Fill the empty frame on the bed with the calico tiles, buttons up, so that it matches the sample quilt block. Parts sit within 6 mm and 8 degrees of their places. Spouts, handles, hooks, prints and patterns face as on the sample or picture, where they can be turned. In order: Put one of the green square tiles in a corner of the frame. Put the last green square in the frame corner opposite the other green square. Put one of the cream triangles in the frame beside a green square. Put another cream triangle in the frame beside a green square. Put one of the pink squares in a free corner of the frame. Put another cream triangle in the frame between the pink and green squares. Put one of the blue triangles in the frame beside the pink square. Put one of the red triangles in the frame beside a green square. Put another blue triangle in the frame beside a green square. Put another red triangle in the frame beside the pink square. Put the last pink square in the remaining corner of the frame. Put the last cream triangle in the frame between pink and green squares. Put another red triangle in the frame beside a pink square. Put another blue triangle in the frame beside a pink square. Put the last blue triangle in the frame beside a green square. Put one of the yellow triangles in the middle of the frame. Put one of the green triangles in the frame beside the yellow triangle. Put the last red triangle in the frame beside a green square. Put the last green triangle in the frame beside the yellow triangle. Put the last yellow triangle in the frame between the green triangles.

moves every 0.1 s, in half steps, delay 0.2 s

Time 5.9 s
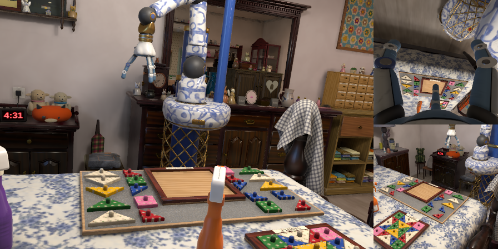C511 R455519594500600500600500502142t500418647i571541647m429541647e505419646

hold
Rt500506500i495497500m505497500
R500502497t500512500i490494500m510494500
Rt500511500i490494500m510494500
Rt500509499i491495499m509495499
Rt500506500i491495500m509495500
Rt500505500i490495500m510495500
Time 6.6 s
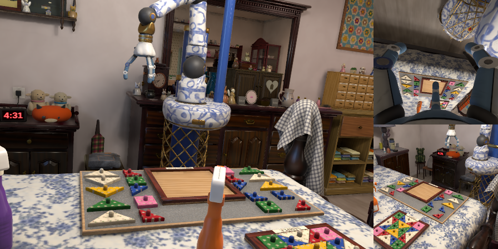C511 R455519594500600500600500502124t500430647i560535647m440535647e505419646

Rt500506500i490494500m510494500
Rt500507500i490494500m510494500
Rt500508500i490494500m510494500 B505496504
Rt500508500i490494500m510494500 B512489512
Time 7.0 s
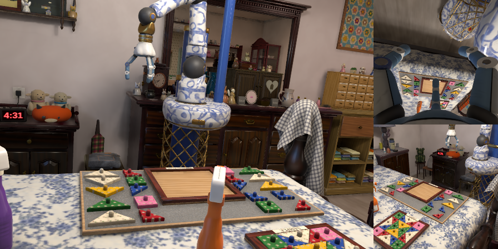C511 R455519594500600500600500502101t500438647i549528647m451528647e505419646

Rt500508500i490494500m510494500 B522480521
Rt500508500i490494500m510494500 B530473528
Rt500508500i489494500m511494500 B538467534
R500500497t500510500i489494500m511494500 B543463540
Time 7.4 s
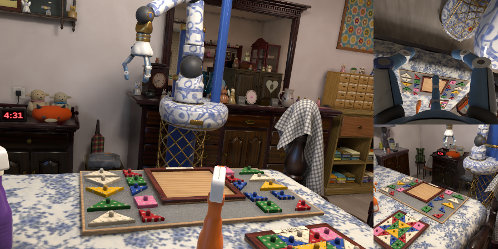C511 R453519586500600500600500506077t500447647i537522647m463522647e502419641

Rt500512500i489494500m511494500 B547460543
Rt500512500i490494500m510494500 B550458546
Rt500512500i495497500m505497500 B550457545
Rt500513500i496498500m504498500 B548459544
